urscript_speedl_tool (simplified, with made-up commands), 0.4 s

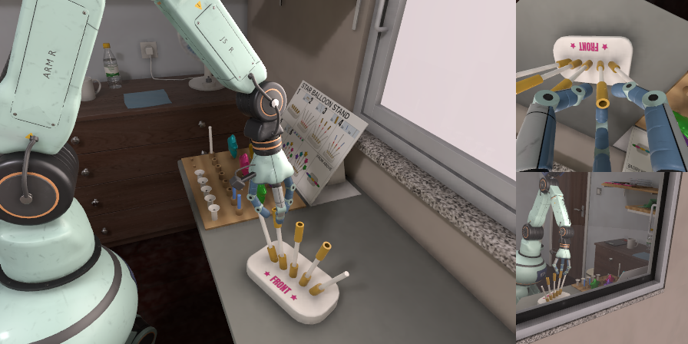R 55 471 546, 17 98 -14, -21 18 96, 30, tips 0 -23 147, 20 11 147, -20 11 147. Base. Camera 652, 2 56 83, 100 -3 0

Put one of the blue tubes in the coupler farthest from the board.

speedl(in_tool([0.008, 0.031, -0.077, -0.02, 0.02, 0.04]), a=5)
rq_move(214)
set_thumb([0.000, 0.012, -0.003])
set_index([-0.014, -0.008, -0.005])
set_middle([0.015, -0.008, -0.005])
set_base([0.000, 0.000, 0.000])
